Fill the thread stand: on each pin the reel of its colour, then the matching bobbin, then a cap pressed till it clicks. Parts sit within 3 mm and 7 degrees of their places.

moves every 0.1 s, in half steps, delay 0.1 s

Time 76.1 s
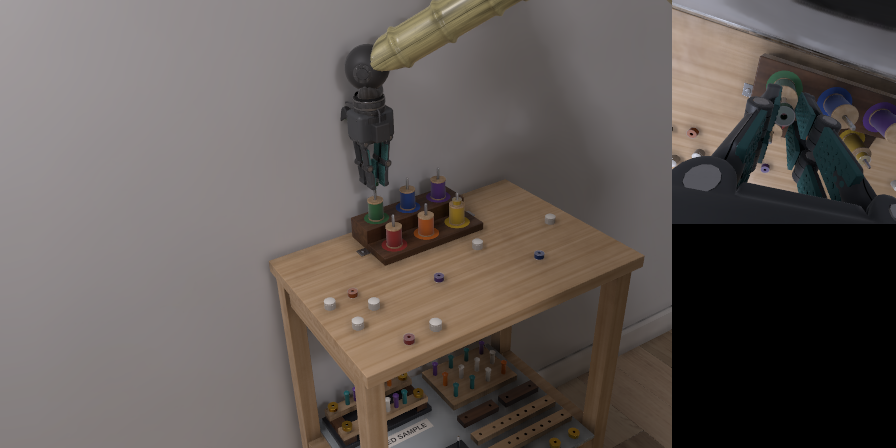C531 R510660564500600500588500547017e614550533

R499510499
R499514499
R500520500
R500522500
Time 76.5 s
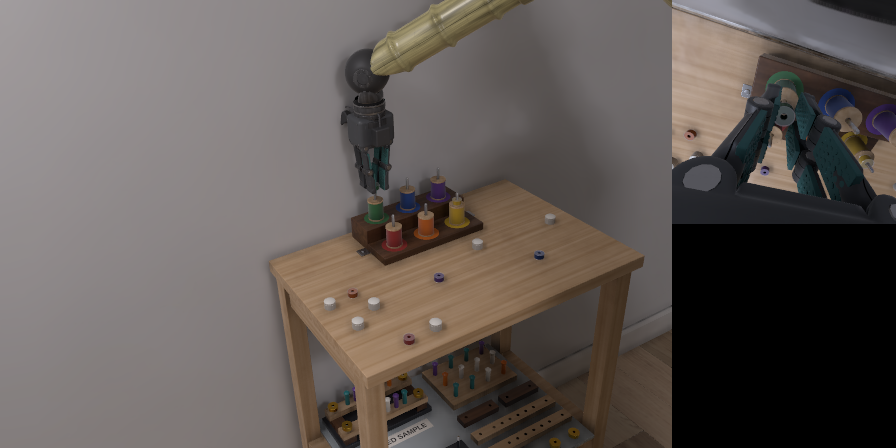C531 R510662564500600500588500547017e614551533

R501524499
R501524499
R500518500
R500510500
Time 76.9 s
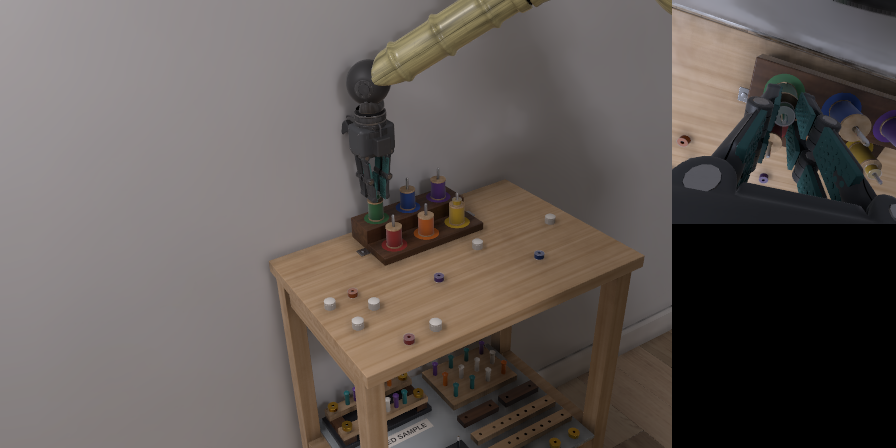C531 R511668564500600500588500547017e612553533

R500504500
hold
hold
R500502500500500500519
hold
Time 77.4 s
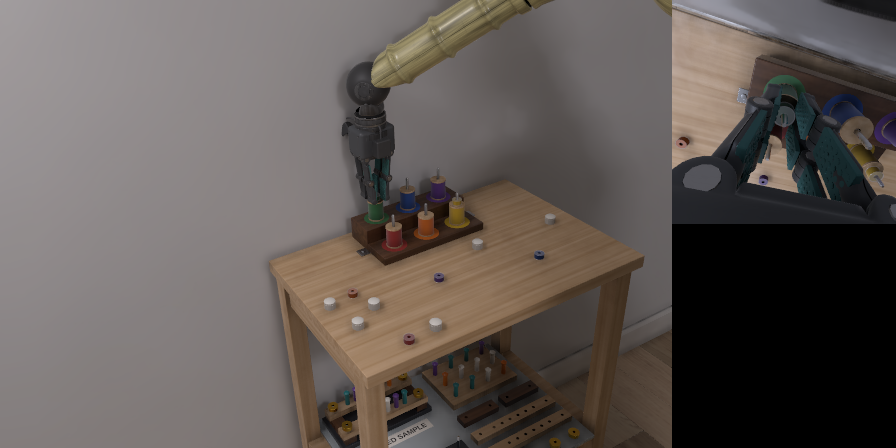C531 R510668564500600500588500547017e612554534

hold
hold
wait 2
R500484500
R500468497
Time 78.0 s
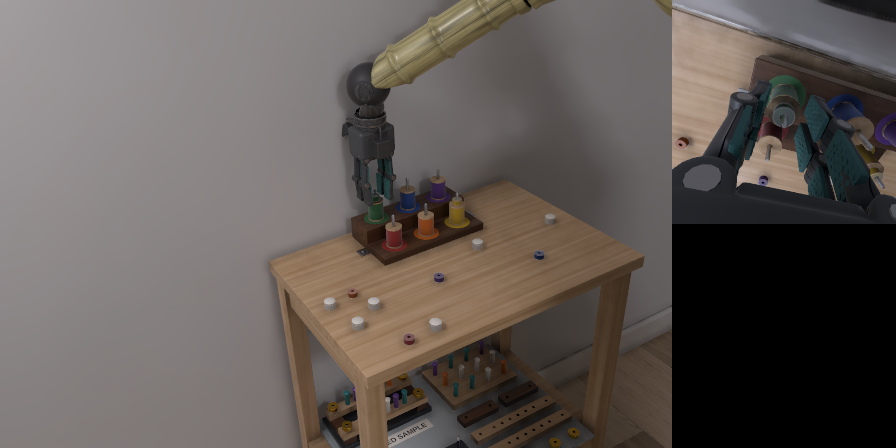C531 R510668564500600500588500547036e612554534

R501446484e514468492
R504436467e517454483
R507448439e513448473
R508474412e506450463
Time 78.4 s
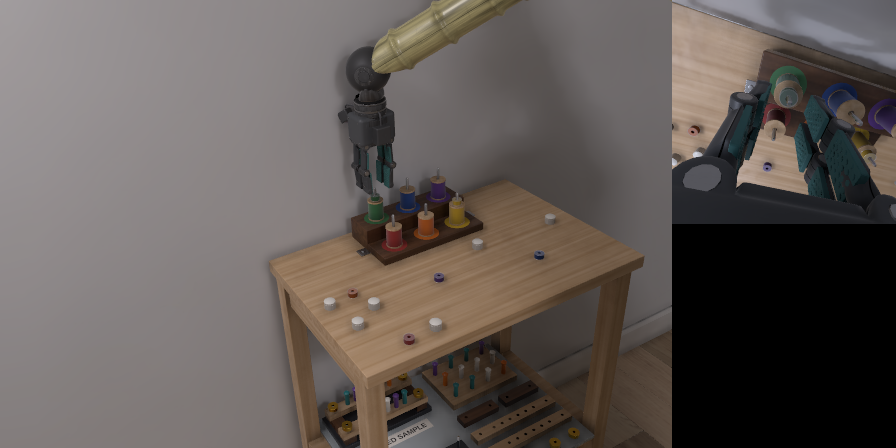C531 R511659561500600500588500547036e615547531

R508504398e497460460
R510522397e490470459
R511532395e484476459
R511534395e482480459
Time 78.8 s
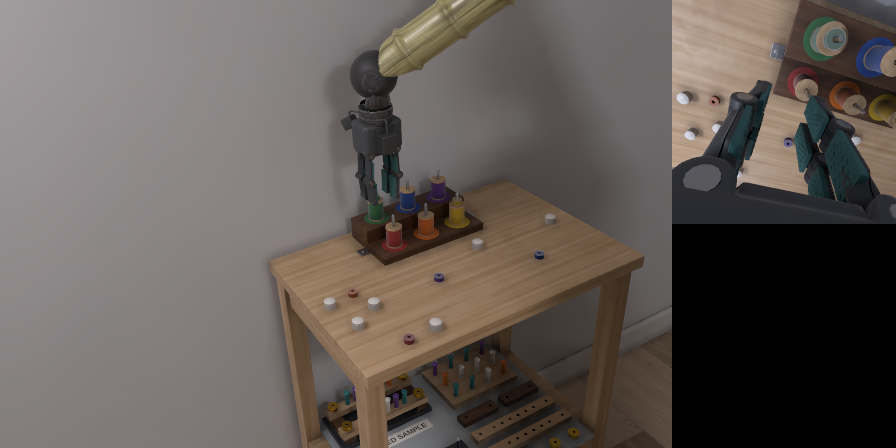C531 R513659537500600500588500547036e614536520

R510536397e479486456
R510536397e477490455
R511536398e475490452
R511536398e473492451
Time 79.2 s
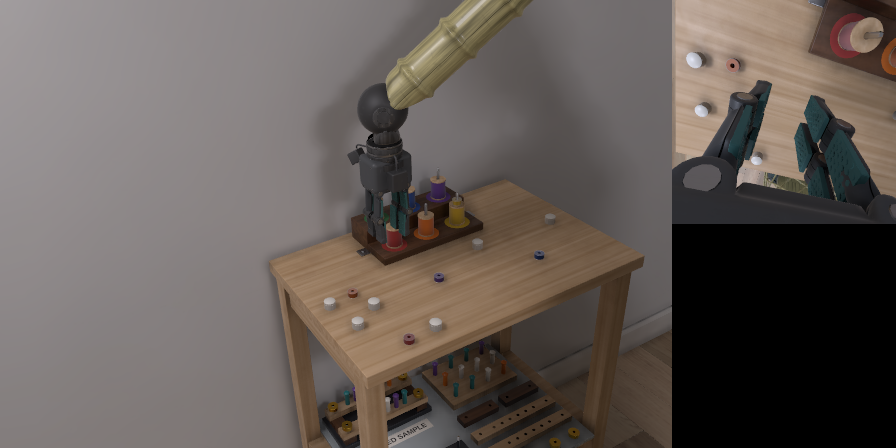C531 R515666515500600500588500547036e609533510

R510538397e470496448
R510538397e470498445
R511542401e472508460
R511544404e476524487
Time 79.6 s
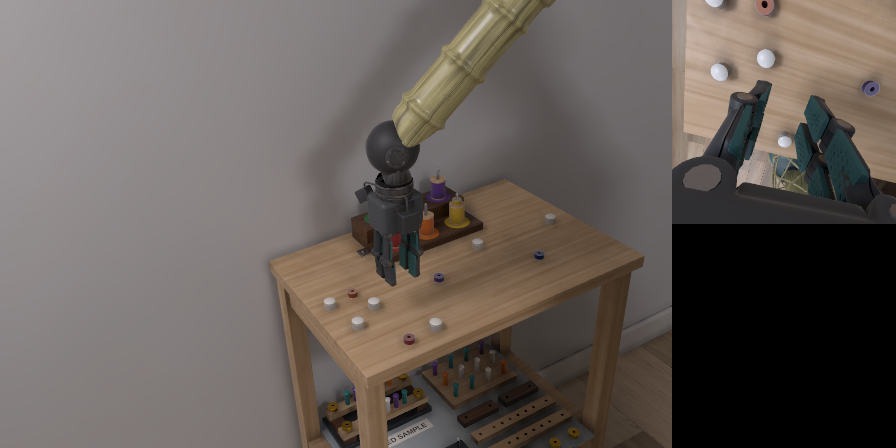C531 R518674496500600500588500547036e604532501

R508548418e479534510
R507548436e479540518
R503536463e483534520
R501524484500500500500e492524517
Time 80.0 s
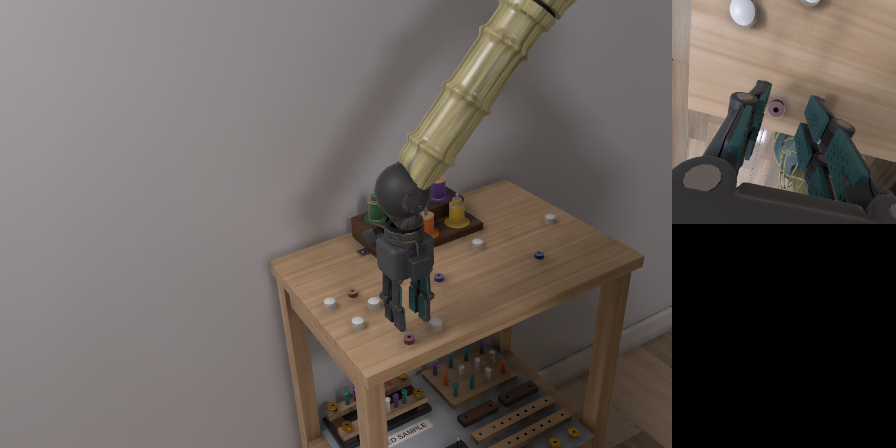C531 R520685477500600500588500547036e598540501

Re497514511
R500504500
hold
R500500500
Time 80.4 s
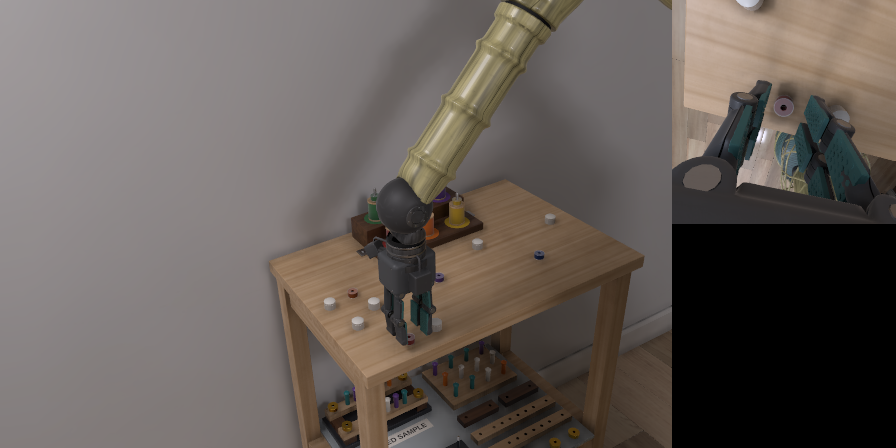C531 R520687476500600500588500547036e598542502

hold
R500504500
R500508500
R500510500
R500510500
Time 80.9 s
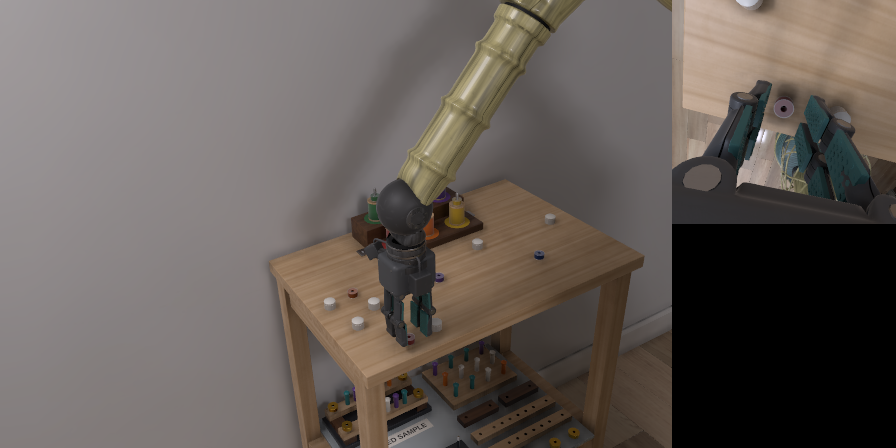C531 R520688476500600500588500547036e597543502

R500510500e497510508
R500510500e497516517
R500510500e499516518
R500510500e499514516
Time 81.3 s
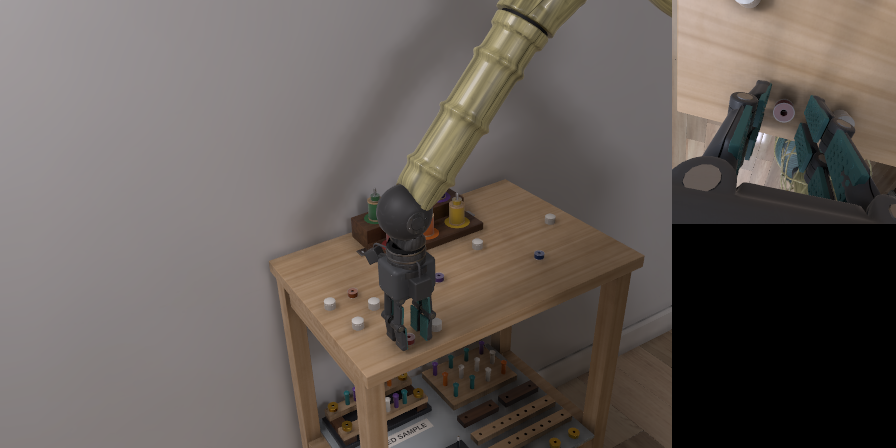C531 R520691476500600500588500547036e596545504

R500506500e499510510
hold
hold
R500500500500500500477
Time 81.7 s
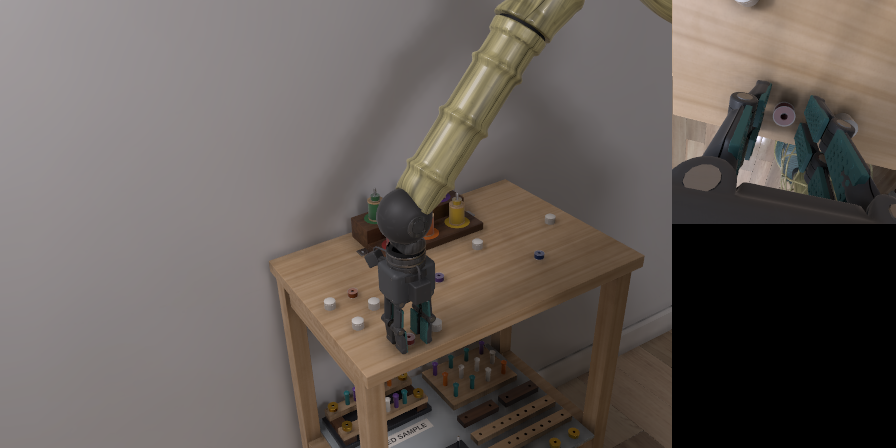C531 R520692476500600500588500547036e596547506

hold
hold
hold
R500500500500500500493
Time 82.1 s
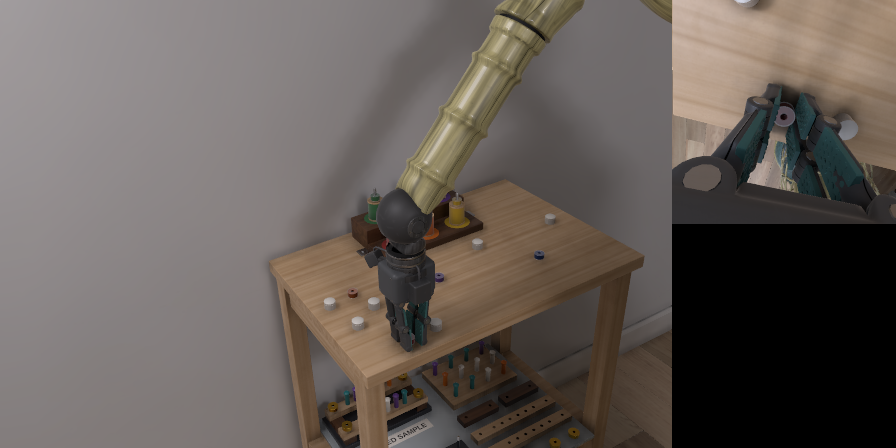C531 R520692476500600500588500547017e596547506

hold
hold
R501486504
R501470513
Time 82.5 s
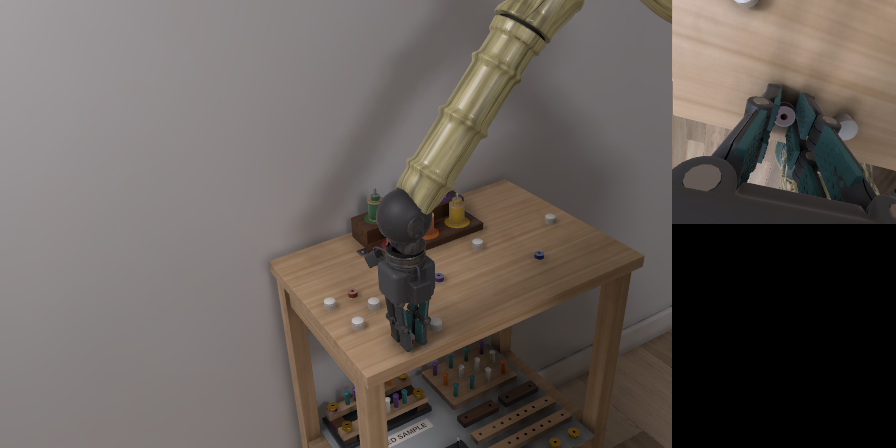C531 R520692476500600500588500547017e596547506

R500456540
R500452568
R499452589e545490559
R500458599e547498564
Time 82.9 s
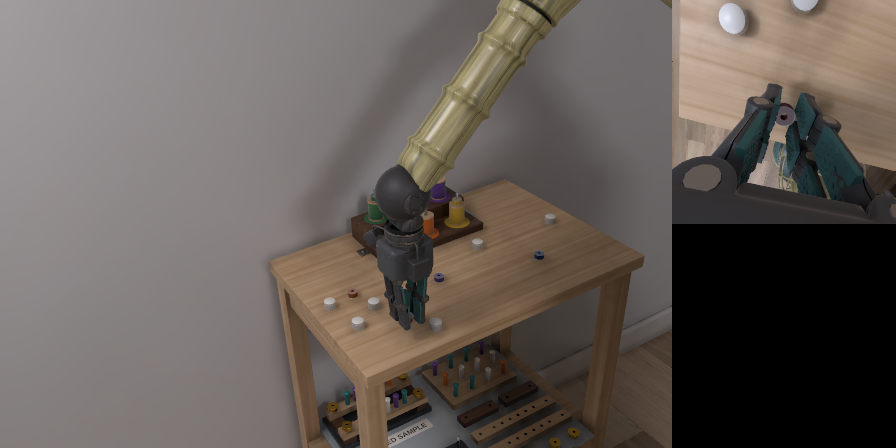C531 R519684484500600500588500547017e602543511

R500462602e544500558
R499464600e540502551
R499466600e538504550
R499468603e537506545
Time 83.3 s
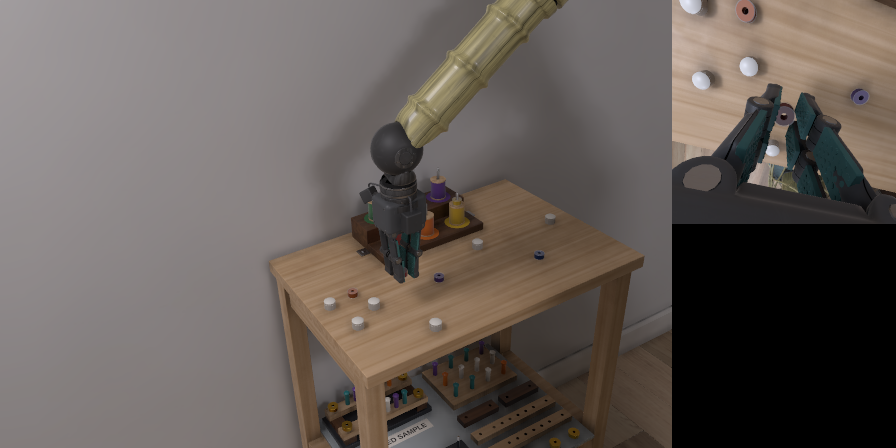C531 R519675506500600500588500547017e612543524

R499466603e535508544
R497466602e533510541
R497470602e530512538
R500478599e525516534
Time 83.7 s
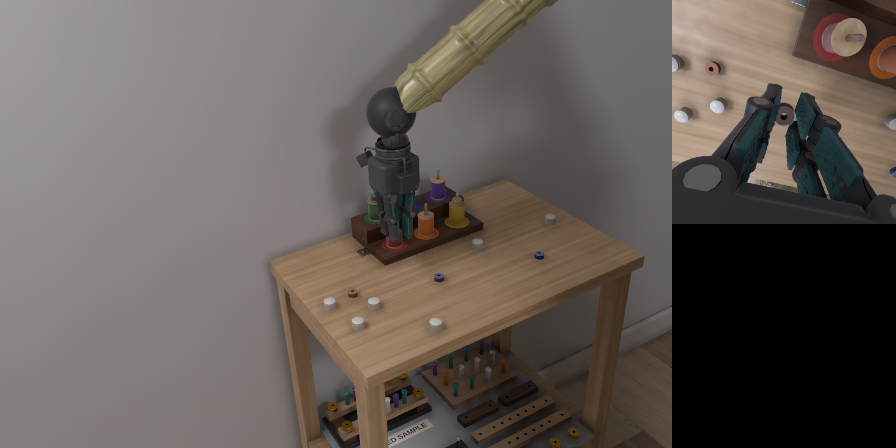C531 R519667531500600500588500547017e621545537

R500492585e517520528
R499504566e508522523
R499514535e501518513
R500518511
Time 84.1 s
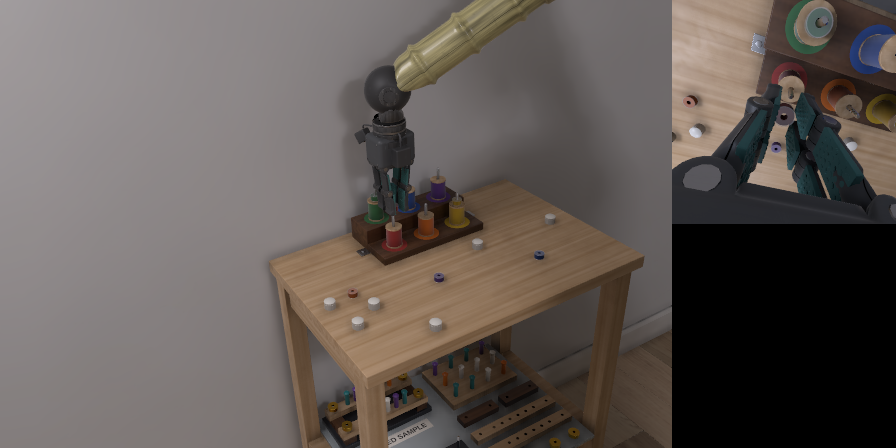C531 R519666548500600499588500547017e623550542

hold
hold
hold
hold
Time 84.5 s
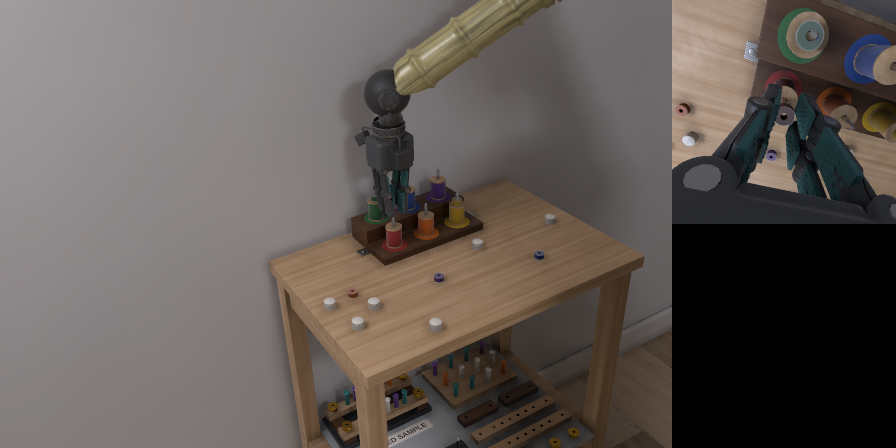C531 R519668548500600500588500547017e623551542

R499504499
R500506497
R500510497
R500514500
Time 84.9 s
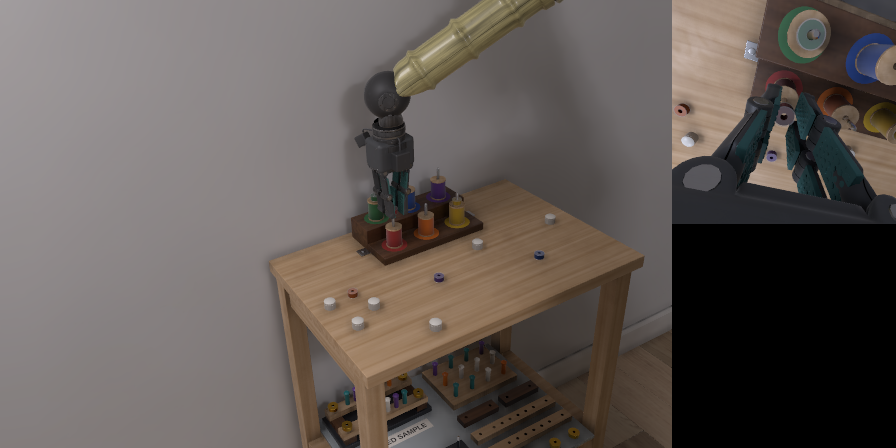C531 R519669548500600500588500547017e623551542

R500518500
R499522499
R500526497
R500526497
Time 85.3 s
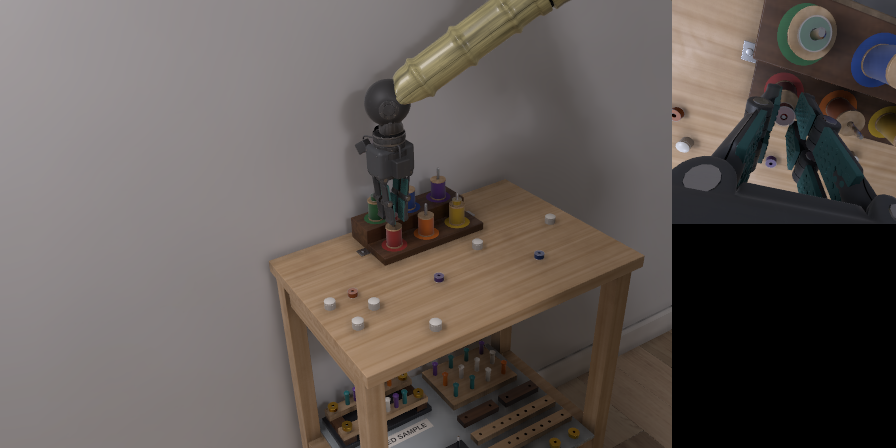C531 R519673548500600500588500547017e621553542

R500518500
R500510500
hold
hold
R500502500500500500519
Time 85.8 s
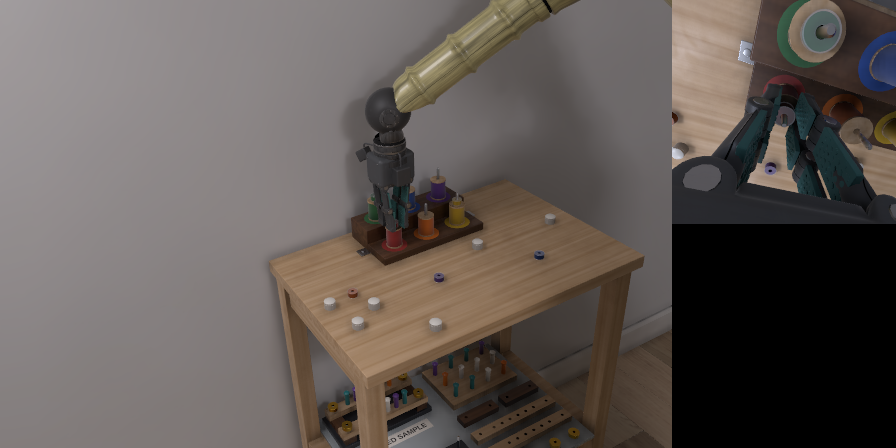C531 R519676548500600500588500547017e620555542

hold
hold
hold
hold
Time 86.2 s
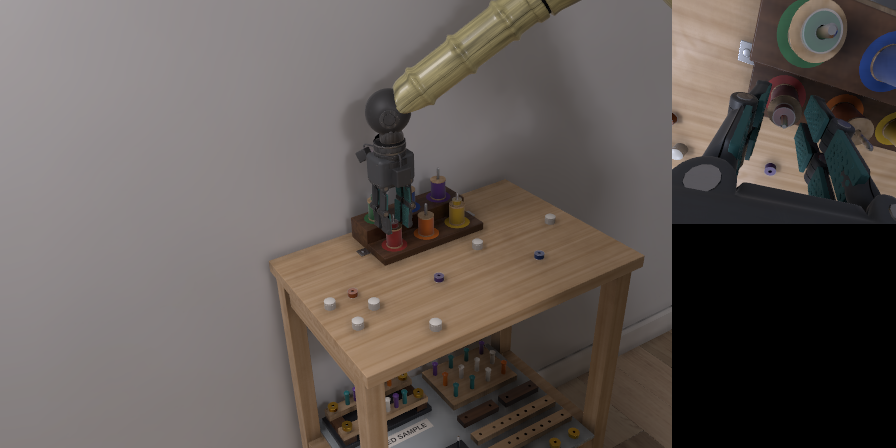C531 R519677548500600500588500547036e620555542

hold
R500482500e508494503
R497464497e511484500
R493444487e507474490
R483440472e500470480
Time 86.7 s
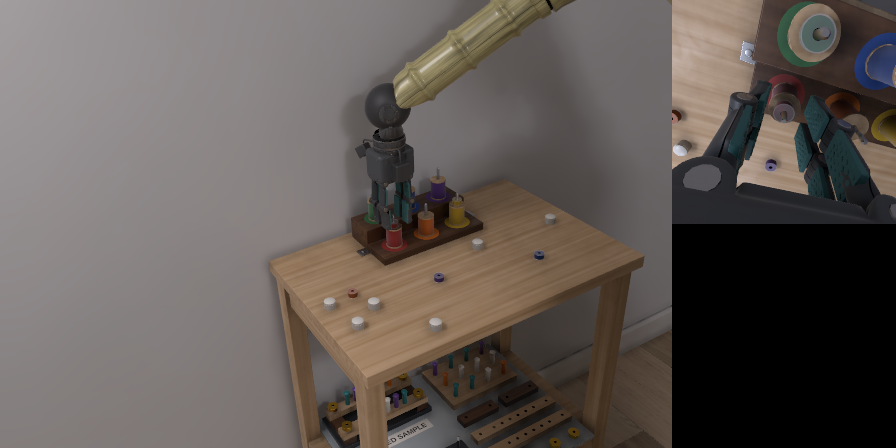C531 R519673548500600500588500547036e621553542

R467462448e479482470
R453494428e456500462
R445528417e443520458
R445548414e436530456
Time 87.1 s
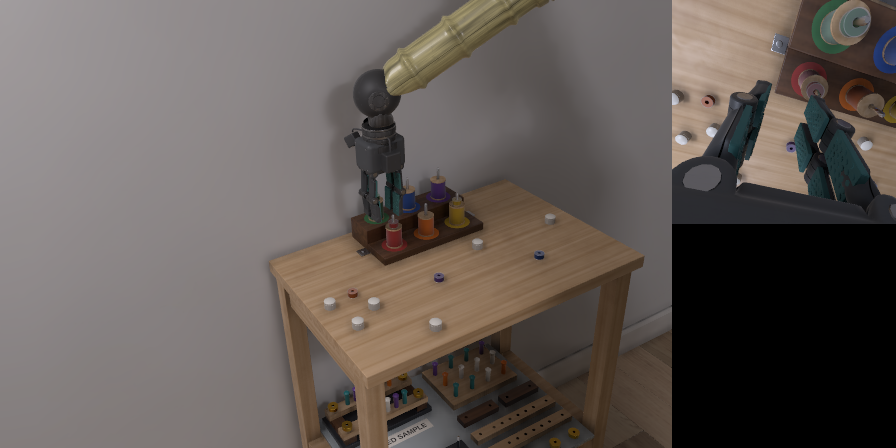C531 R512665538500600500588500547036e617550536

R448558417e436538456
R449560421e438542458
R456564431e445544462
R466560446e455540469
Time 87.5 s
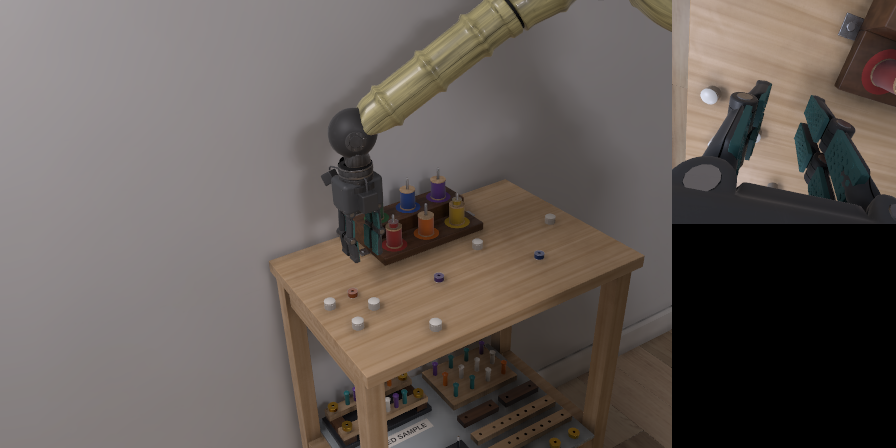C531 R501677520501600500588499547036e603558526

R483546469e475530483
R494528489
R500510500
R500502500
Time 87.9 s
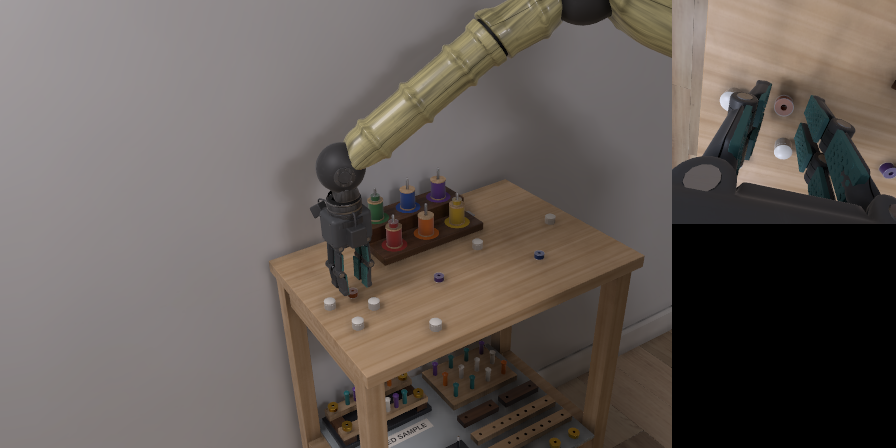C531 R496687512500600500588500547036e596565522

hold
hold
hold
R500504500
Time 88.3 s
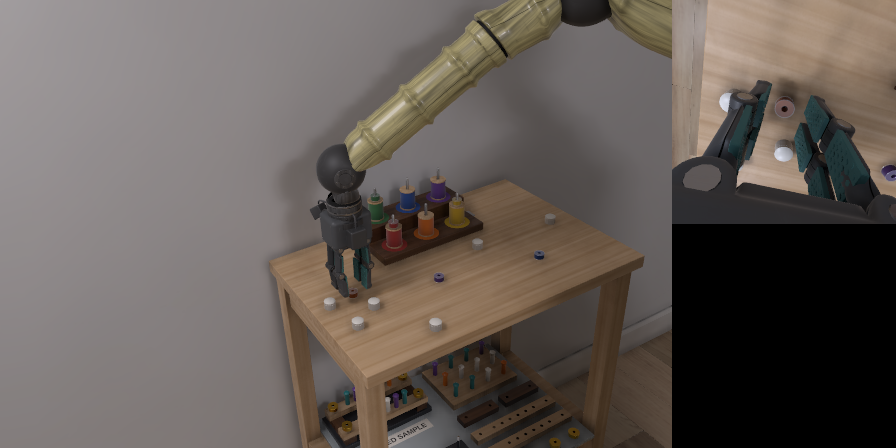C531 R496687512500600500588500547036e596565522

R501508499
R501512499
R501512499
R501510499
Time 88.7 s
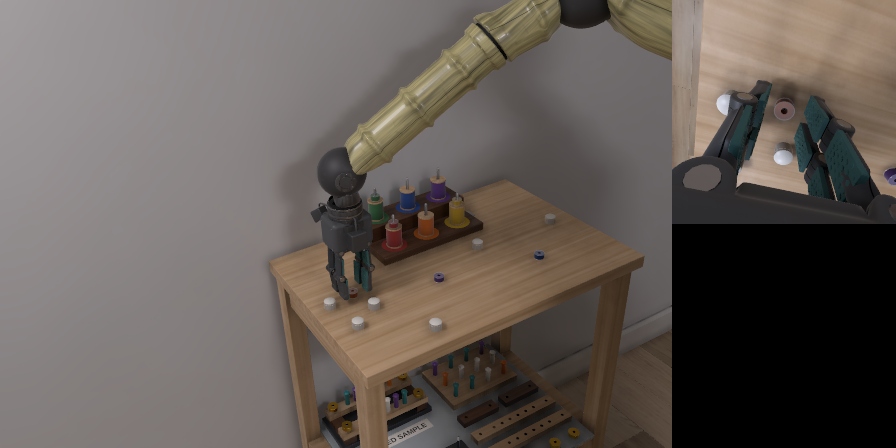C531 R496689512500600500588500547036e596565522

R500510500
R500510500
R500510500
hold
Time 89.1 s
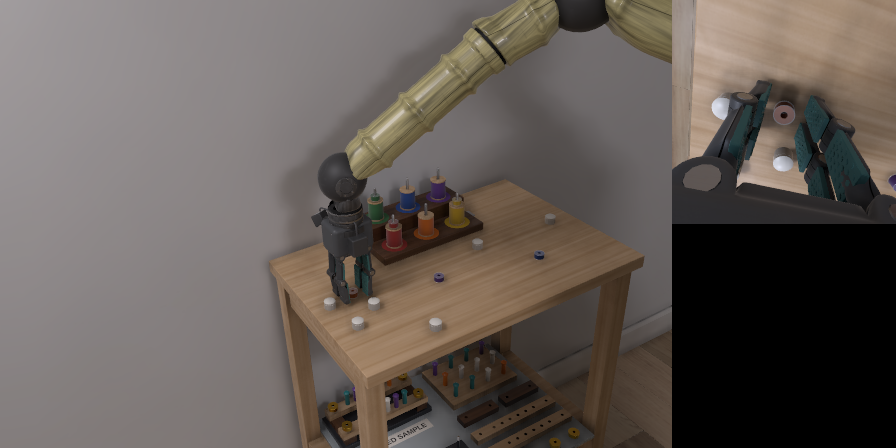C531 R496692512500600500588500547036e595567522

hold
R500498500500500500476
hold
hold
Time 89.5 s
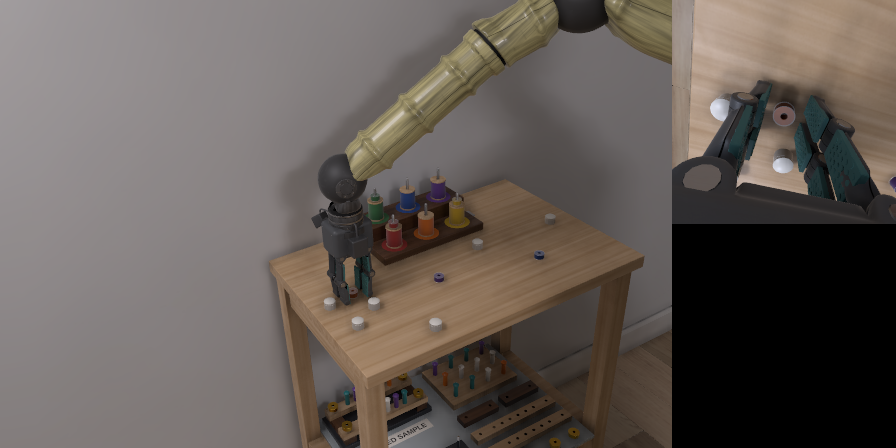C531 R496692512500600500588500547030e595567522

hold
hold
hold
R500484500500500500493
R504466504500500500504
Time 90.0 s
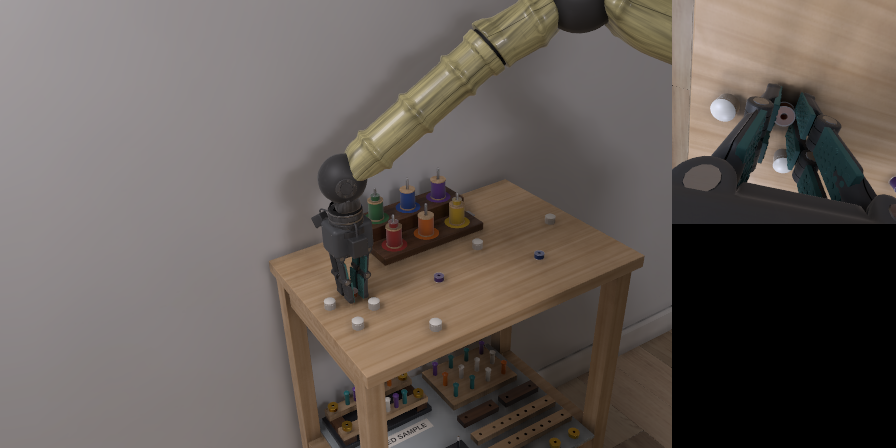C531 R496692512500600500588500547017e595567522

R518440518e531460517
R535426535e548448531
R551428559e561444541
R562442571e568450545
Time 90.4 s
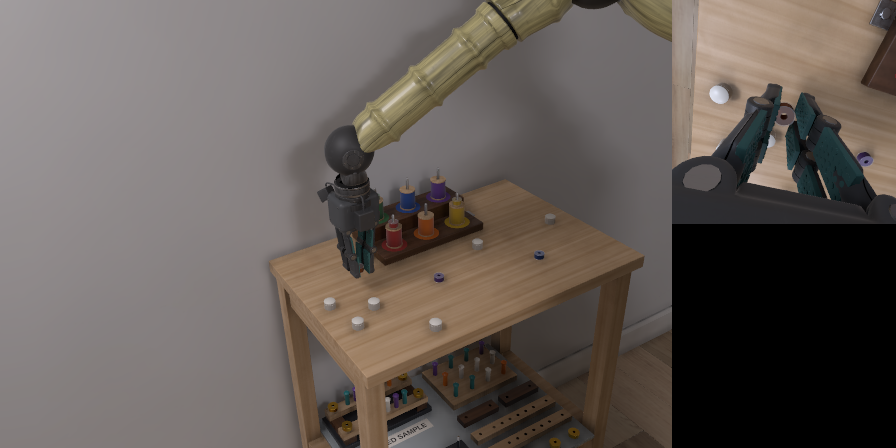C531 R501679518500600500588500547017e601559525

R568456576e571460548
R571462579e572464547
R572468581e572470547
R572470581e572472544
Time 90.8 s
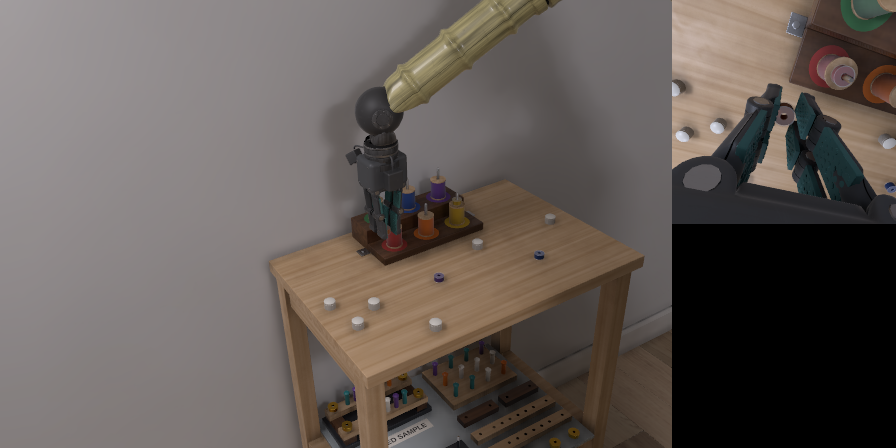C531 R516669534499600500588500547017e616549535

R574474582e572476541
R572480581e571482540
R562494568e558494535
R548506554e541500527
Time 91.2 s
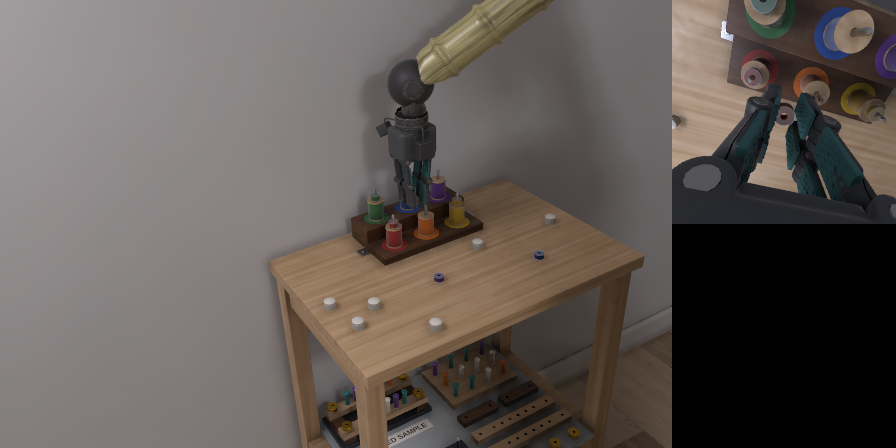C531 R533665553500600499588501547017e635544546

R527516530e518506516
R510518510e501508507
R500512500
R499504499
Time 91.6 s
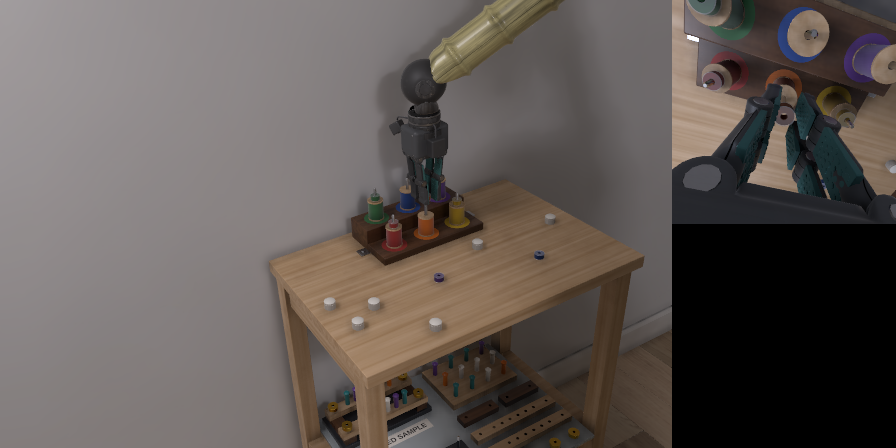C531 R537668558500600500588500547017e638545549

hold
hold
R499502499
R499506499
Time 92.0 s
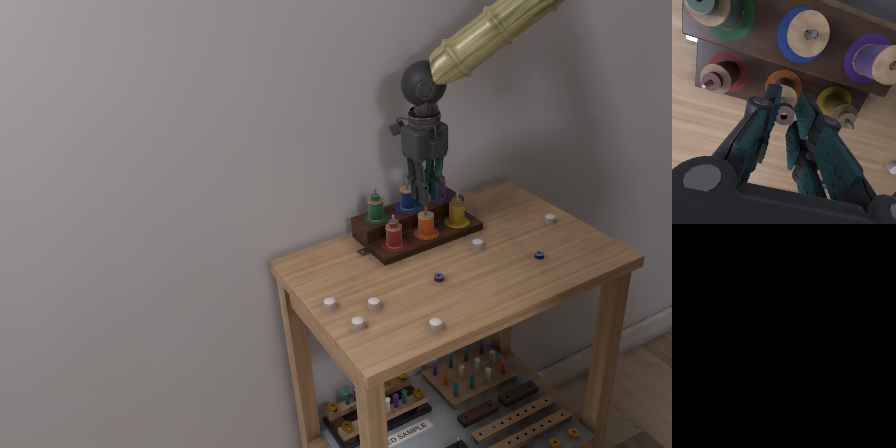C531 R537668558500600500588500547017e637545549

R500510497
R501514499
R500520500
R500522500
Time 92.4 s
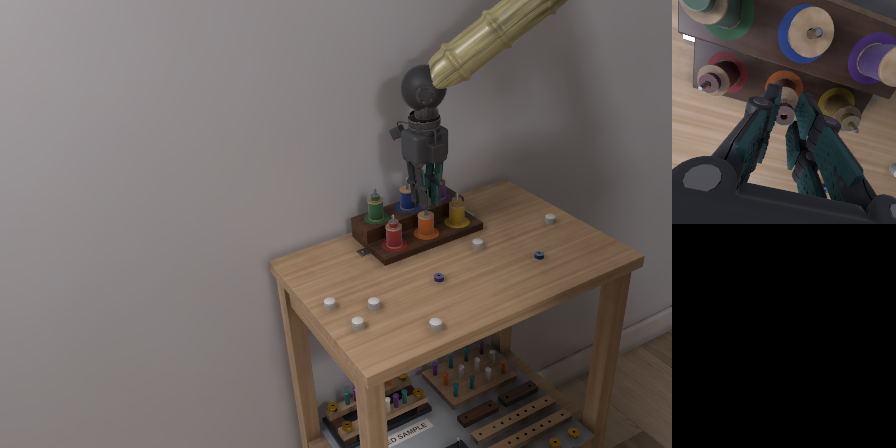C531 R536670557500600500588500547017e636546549

R500526500
R500524500
R500518500
R500508500
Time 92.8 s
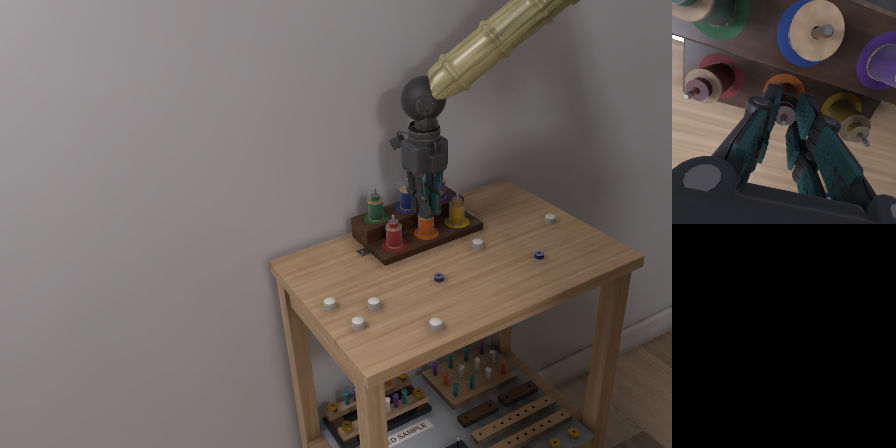C531 R536676557500600500588500547017e634549549

hold
hold
R500502500500500500519
hold
hold
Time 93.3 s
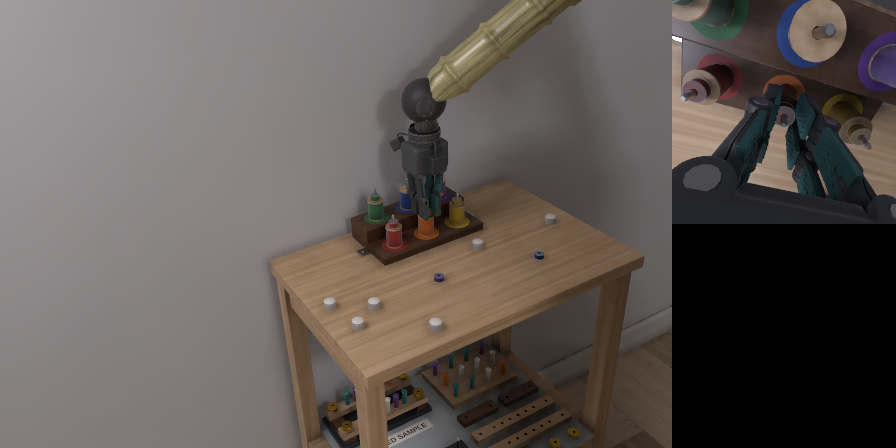C531 R536676558500600500588500547018e634549549

hold
hold
hold
R500484497e508496503
R500466497
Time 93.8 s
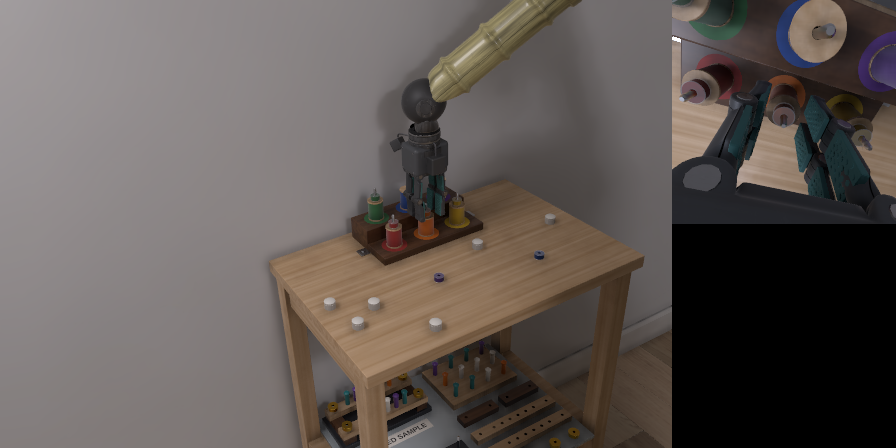C531 R537676558500600500588500547036e635549549

R500446489
R501438473
R501460448e507464479
R501492428e493474476
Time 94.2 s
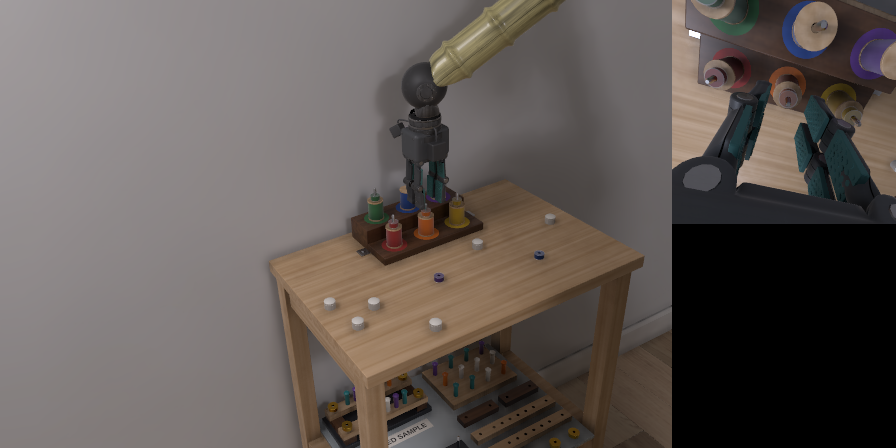C531 R537667555500600500588500547036e637543547

R503526412e476484473
R503544407e465492470
R503558407e458500469
R504564414e452508469
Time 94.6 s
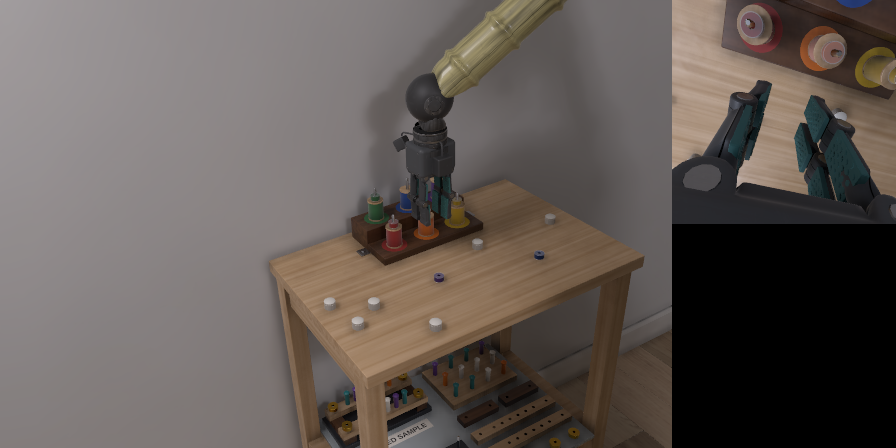C531 R537672535500600500588500547036e630540539

R504564428e455514475
R503560446e459518479
R501544470e472516489
R501526490e486512497
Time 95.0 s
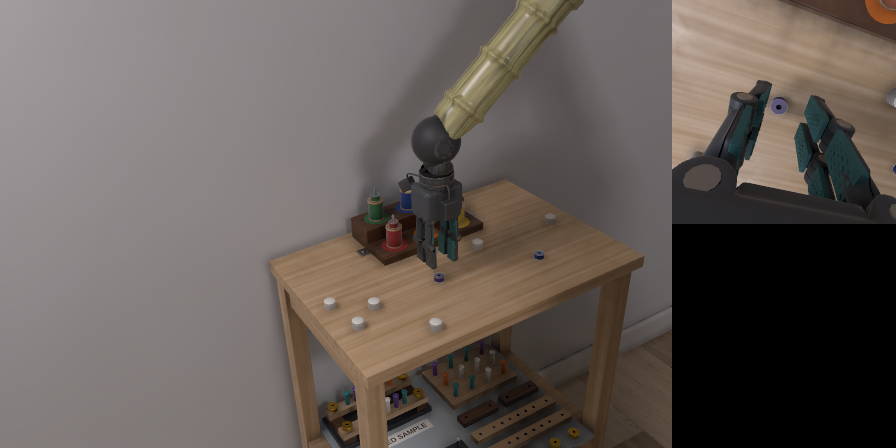C531 R538684521500600500588500547036e623542535

R501512499e496506501
Re499502501
hold
hold
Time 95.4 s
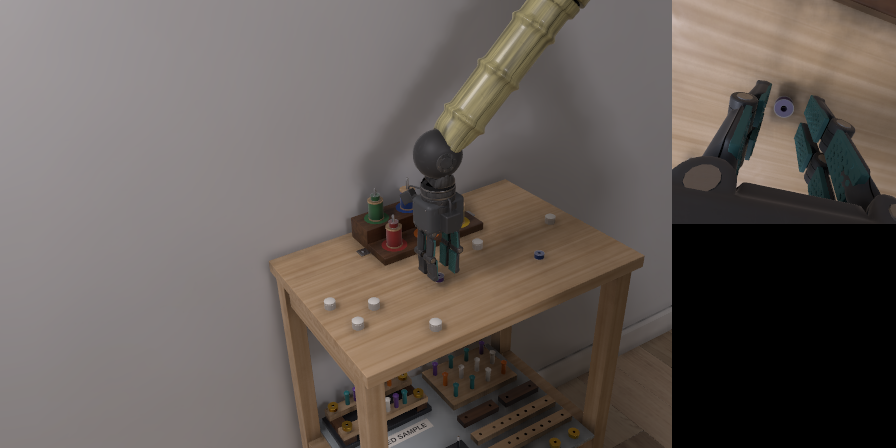C531 R538687520500600500588500547036e621543534

hold
R500504500
R500508500
R500510500
